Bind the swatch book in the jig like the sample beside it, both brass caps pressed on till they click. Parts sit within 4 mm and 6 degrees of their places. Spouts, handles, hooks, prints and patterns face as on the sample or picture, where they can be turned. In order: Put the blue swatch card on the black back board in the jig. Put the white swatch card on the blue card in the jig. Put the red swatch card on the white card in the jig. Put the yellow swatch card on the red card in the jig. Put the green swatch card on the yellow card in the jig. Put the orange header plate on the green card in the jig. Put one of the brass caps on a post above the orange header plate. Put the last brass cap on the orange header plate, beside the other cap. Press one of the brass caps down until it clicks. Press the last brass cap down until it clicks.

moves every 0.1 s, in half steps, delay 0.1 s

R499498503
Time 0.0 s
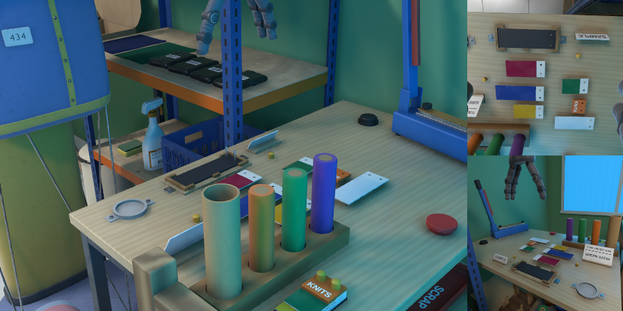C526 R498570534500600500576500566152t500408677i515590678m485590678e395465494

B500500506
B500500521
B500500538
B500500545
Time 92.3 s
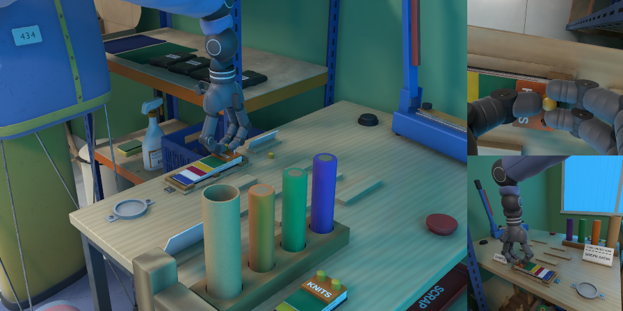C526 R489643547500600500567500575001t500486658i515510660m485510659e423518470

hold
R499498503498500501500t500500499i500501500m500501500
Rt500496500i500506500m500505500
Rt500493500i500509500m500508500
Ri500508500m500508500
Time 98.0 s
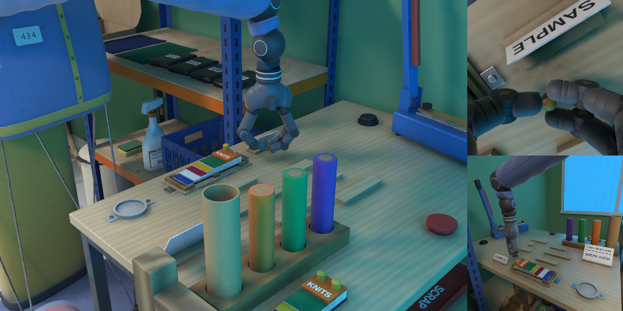C526 R515644552500600500599500516002t500486658i515510660m485511660e437523486

R439470475500486500500
R430484469501484502500
R431494471501484502500
R444502479499488503500
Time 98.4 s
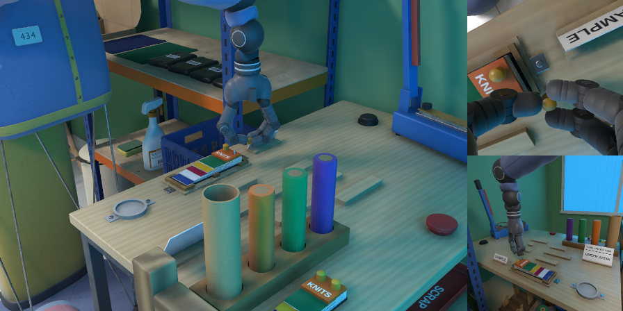C526 R502638546500600500597500526002t500486658i515510660m485511660e428516477

R461504487499492503500
R478504494
R490504497500498500500
R496502501500498500500
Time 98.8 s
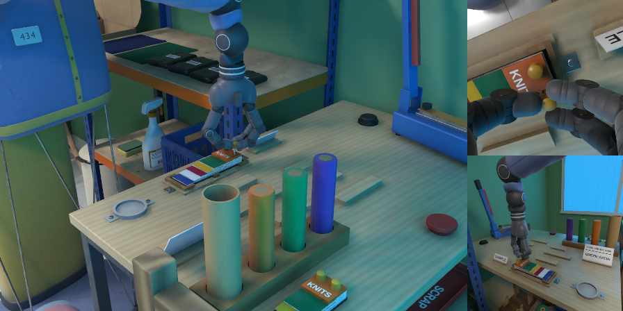C526 R495639542500600500595500531002t500486658i515510660m485511660e423515471

hold
hold
R499498503
R498502501
R498506501
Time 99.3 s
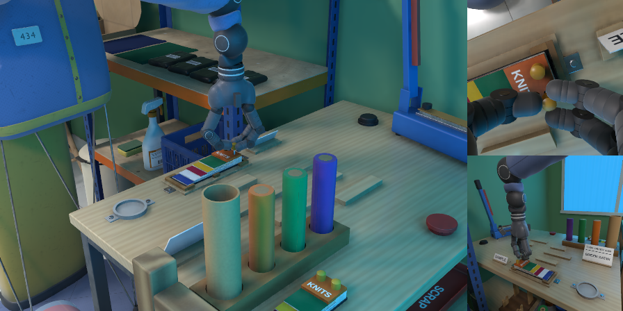C526 R494640542500600500595500531002t500486658i515510660m485511660e422516470

R499508503e503504501
R499508503
R499508503
R499508503
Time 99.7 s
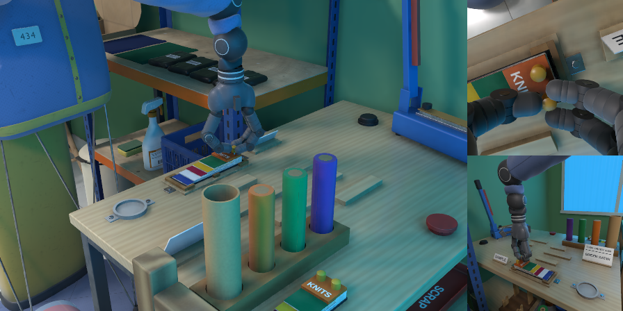C526 R494642542500600500595500531002t500486658i515510659m485511660e423516470

hold
hold
hold
hold
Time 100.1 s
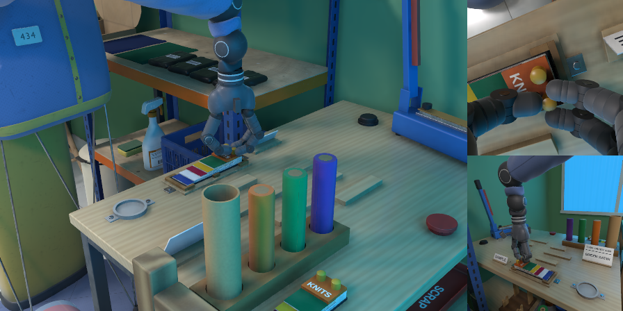C526 R494643542500600500595500531002t500486658i515510659m485511660e423517470

Rt500499500i500502500m500502500
Rt500496500i500506500m500505500
Rt500495500i500507500m500506500
Rt500495500i500507500m500506500
Ri500504501
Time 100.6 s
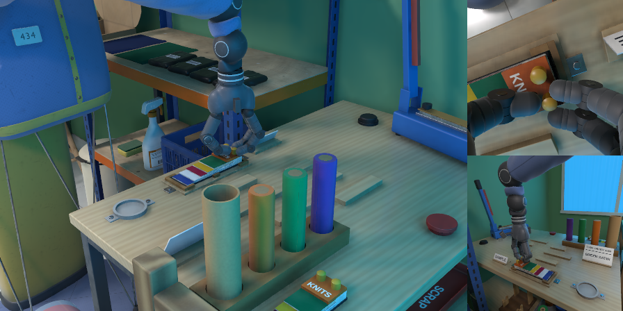C526 R494643542500600500595500531009t500483658i515515659m485515660e423517470

Rt500499500m500501500
hold
R499488503i500499500
R499470503
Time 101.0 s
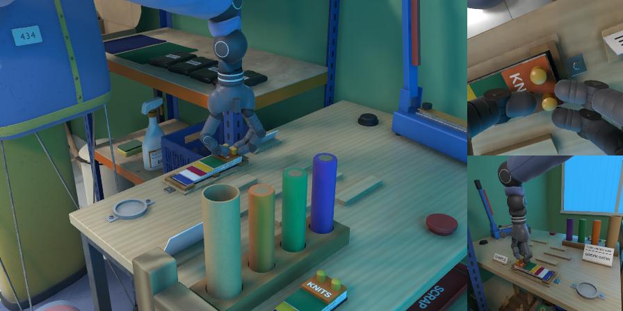C526 R494642542500600500595500531015t500481658i515518660m485518660e423517470

R506466504501500497500
R514474508503500492500
R521488509504502488500
R523496510503502486500
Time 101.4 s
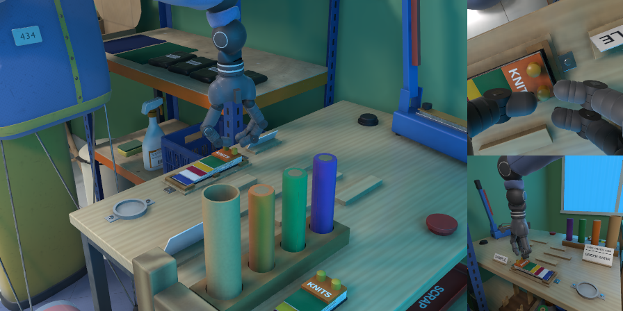C526 R496637543504600501595496531014t500481658i515517660m485518660e421515469

R517508511503500490500
R507518508502498495500e500514494
R501524504
R499524503
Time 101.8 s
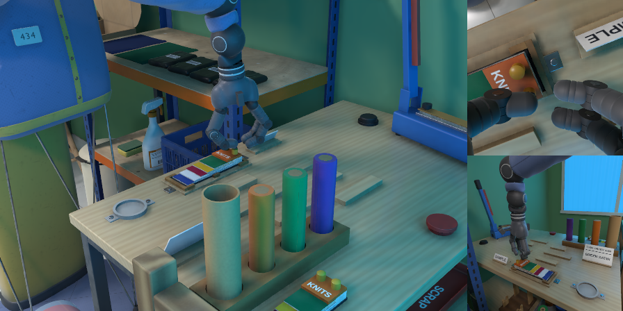C526 R499639544510599503595490531013t500482656i515517660m485518660e420517467

R499528503t500498503
R503530503
R503528503t500496507
Rt500495509
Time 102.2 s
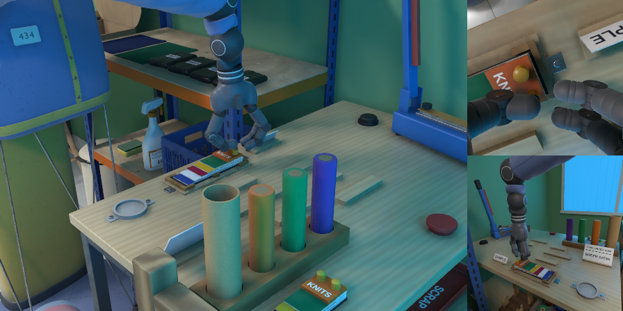C526 R498641544509600503595490531011t500484651i515517660m485518660e421518467

Rt500494511
Rt500493512
Rt500492513
R506516504t500491514
R506500504t500490515
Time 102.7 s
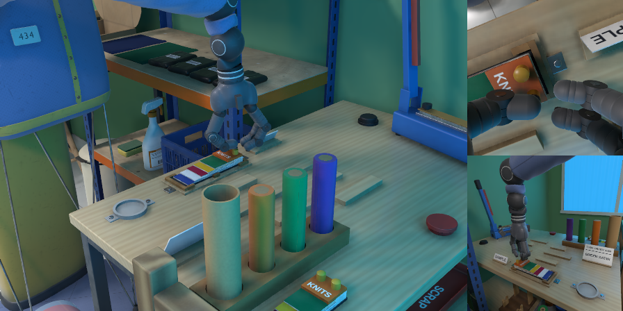C526 R498640544509600503595491531011t500484652i515517660m485518660e421518468

R502486506t500489514
R498476507t500489512
R486476514e490482497
R472484526t500495503
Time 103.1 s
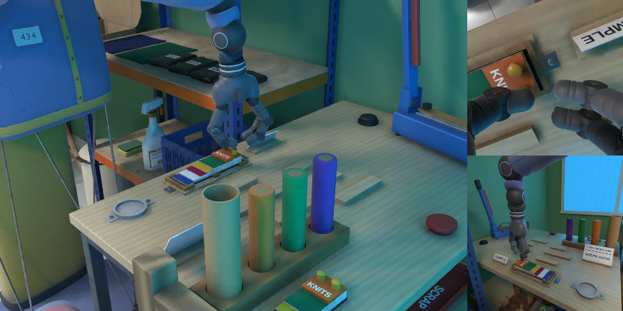C526 R499636545509600503595490531020t500476667i515517660m485518660e420516468

R471498531t500501497
R483512522t500507492
R494522511t500507491
R498524505t500505494
